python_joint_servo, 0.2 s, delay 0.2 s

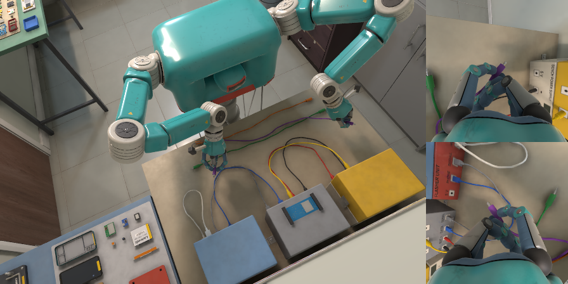R joints 103 44 -98 135 67 -92 -37, 383 -173 97, 50 -28 -82, -72 40 -57, 0, tips 0 24 80, 10 0 120, 0 -5 97, -10 0 120. L joints 108 69 -120 134 62 -79 -39, 407 349 82, 37 44 -82, 53 63 58, 0, tips 0 -24 79, 10 0 121, 0 5 97, -9 0 121. Torso joints 423. Base. Camera 758 -199 1021, -46 6 -89, 36 92 -13
right.servo_j([1.794, 0.773, -1.711, 2.362, 1.166, -1.606, -0.645])
right.gripper.move(0.000)
right.move_thumb(0.000, 0.024, 0.080)
right.move_index(0.010, 0.000, 0.120)
right.move_middle(0.000, -0.005, 0.097)
right.move_ring(-0.010, 0.000, 0.120)
left.servo_j([1.887, 1.205, -2.095, 2.347, 1.075, -1.386, -0.684])
left.gripper.move(0.000)
left.move_thumb(0.000, -0.024, 0.079)
left.move_index(0.010, 0.000, 0.121)
left.move_middle(0.000, 0.005, 0.097)
left.move_ring(-0.009, 0.000, 0.121)
torso.move(0.423)
base.move(0.000, 0.000, 0.000)

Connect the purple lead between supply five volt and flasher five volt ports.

right.servo_j([1.782, 0.851, -1.706, 2.337, 1.039, -1.454, -0.964])
right.move_thumb(0.000, 0.024, 0.085)
right.move_index(-0.004, 0.000, 0.111)
right.move_middle(0.000, -0.012, 0.085)
right.move_ring(0.004, 0.000, 0.111)
left.servo_j([1.892, 1.251, -2.112, 2.331, 0.942, -1.237, -0.945])
left.move_thumb(0.000, -0.024, 0.085)
left.move_index(-0.005, 0.000, 0.112)
left.move_middle(0.000, 0.012, 0.085)
left.move_ring(0.005, 0.000, 0.113)
